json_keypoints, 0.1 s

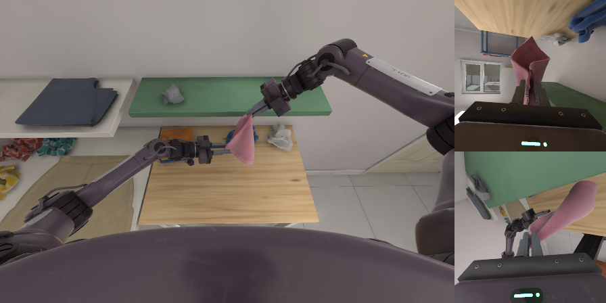R 547 -84 410, -9 76 -64, -27 -64 -72, 4. L 509 3 240, 20 -95 -25, 98 21 0, 20. Base. Head 0 58. Camera 126 0 837, 53 0 -85, 0 -100 0
{"right": {"points": [557.7, -175.4, 486.5, 549.9, -76.3, 418.3, 543.4, -91.7, 400.8]}, "left": {"points": [485.0, 117.3, 269.9, 528.8, 7.6, 240.6, 489.6, -0.6, 240.4]}, "base": [0.0, 0.0, 0.000], "head": [-0.001, 1.013]}

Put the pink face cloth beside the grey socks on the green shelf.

{"right": {"points": [557.8, -175.4, 486.7, 549.5, -77.1, 417.4, 543.8, -91.0, 401.8]}, "left": {"points": [485.0, 117.1, 269.9, 528.7, 7.5, 240.7, 489.6, -0.8, 240.5]}, "base": [0.0, -0.1, 0.000]}
